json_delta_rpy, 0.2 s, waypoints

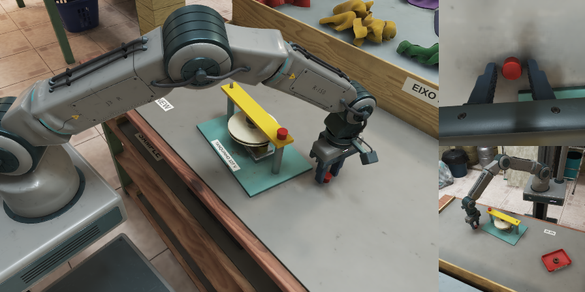R 583 -385 31, 0 0 -100, -96 28 0, 37. Base. Camera 15 -579 661, 50 51 -70, 71 -70 0

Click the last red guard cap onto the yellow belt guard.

{"arm": {"position": {"x": 0.4, "y": -0.1, "z": -6.4}}}
